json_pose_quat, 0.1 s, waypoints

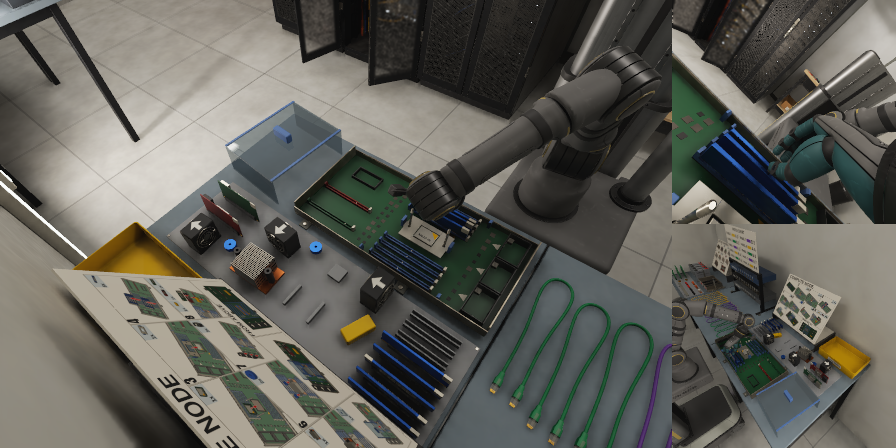R 308 -151 50, -20 0 -98, -98 0 20, 10, tips 13 28 104, 18 51 106, 3 51 105. Base. Camera 824 6 684, -42 -40 -81, -63 77 -5
{"arm": {"position": [0.308, -0.151, 0.050], "rotation": [0.071, 0.704, -0.703, -0.069], "gripper": 0.010, "thumb": [0.013, 0.028, 0.104], "index": [0.018, 0.051, 0.106], "middle": [0.003, 0.051, 0.105]}, "base": [0.000, 0.000, 0.000]}

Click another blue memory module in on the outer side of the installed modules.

{"arm": {"position": [0.304, -0.151, 0.048], "rotation": [0.071, 0.704, -0.703, -0.068], "index": [0.019, 0.051, 0.106]}}
